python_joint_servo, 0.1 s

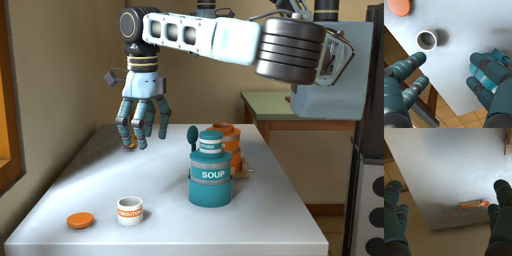R joints -22 135 46 109 133 -88 -44, 397 -210 297, 0 0 -100, 0 100 0, 112, tips 19 -66 131, 19 66 131, -19 66 131, -19 -66 131. L joints 119 78 -110 110 -81 96 -75, 421 364 167, 0 -1 -100, -28 -96 1, 54, tips 18 35 131, 19 -35 131, -19 -35 131, -19 34 131. Torso joints 672. Base. Camera 163 1139 396, 20 -95 -25, -98 -20 0
right.servo_j([-0.389, 2.361, 0.802, 1.910, 2.330, -1.543, -0.771])
right.gripper.move(0.112)
right.move_thumb(0.019, -0.066, 0.131)
right.move_index(0.019, 0.066, 0.131)
right.move_middle(-0.019, 0.066, 0.131)
right.move_ring(-0.019, -0.066, 0.131)
left.servo_j([2.080, 1.366, -1.920, 1.920, -1.413, 1.671, -1.304])
left.gripper.move(0.054)
left.move_thumb(0.018, 0.035, 0.131)
left.move_index(0.019, -0.035, 0.131)
left.move_middle(-0.019, -0.035, 0.131)
left.move_ring(-0.019, 0.034, 0.131)
torso.move(0.672)
base.move(0.000, 0.000, 0.000)

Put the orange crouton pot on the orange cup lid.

left.servo_j([1.985, 1.384, -2.008, 1.810, -1.504, 1.516, -1.398])
left.move_index(0.019, -0.036, 0.131)
left.move_ring(-0.019, 0.035, 0.131)
